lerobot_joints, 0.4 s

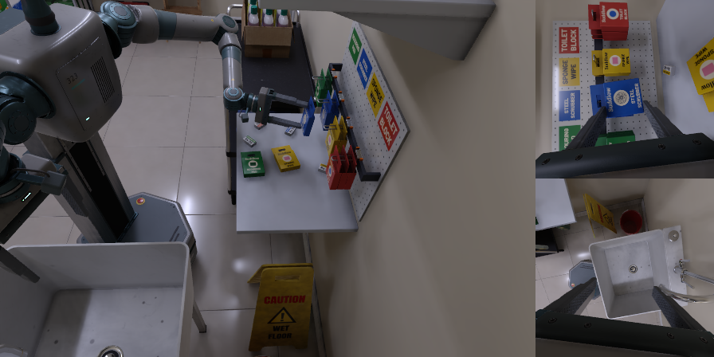R joints 2 114 21 118 -58 97 -146, 386 -461 406, 0 0 -100, 0 -100 0, 128. L joints 60 57 -90 121 -27 -73 18, 705 312 180, 99 9 -8, -7 -11 -99, 83. Torso joints 766. Base. Camera 803 -638 974, -13 61 -78, 96 28 7
{"right_j1.pos": 2.2, "right_j2.pos": 114.0, "right_j3.pos": 20.7, "right_j4.pos": 118.3, "right_j5.pos": -57.8, "right_j6.pos": 97.0, "right_j7.pos": -145.6, "right_grip.pos": 100, "left_j1.pos": 59.8, "left_j2.pos": 56.5, "left_j3.pos": -90.1, "left_j4.pos": 121.4, "left_j5.pos": -27.0, "left_j6.pos": -72.9, "left_j7.pos": 17.6, "left_grip.pos": 65, "t1.pos": 766.0, "forward.pos": 0.0, "left.pos": 0.0, "turn_left.pos": 0.0}

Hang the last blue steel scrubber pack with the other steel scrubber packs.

{"right_j1.pos": 2.1, "right_j2.pos": 114.0, "right_j3.pos": 20.8, "right_j4.pos": 118.2, "right_j5.pos": -57.8, "right_j6.pos": 97.0, "right_j7.pos": -145.6, "right_grip.pos": 100, "left_j1.pos": 60.1, "left_j2.pos": 59.0, "left_j3.pos": -90.9, "left_j4.pos": 119.1, "left_j5.pos": -32.9, "left_j6.pos": -69.6, "left_j7.pos": 16.4, "left_grip.pos": 63, "t1.pos": 765.9, "forward.pos": 0.0, "left.pos": 0.0, "turn_left.pos": 0.0}
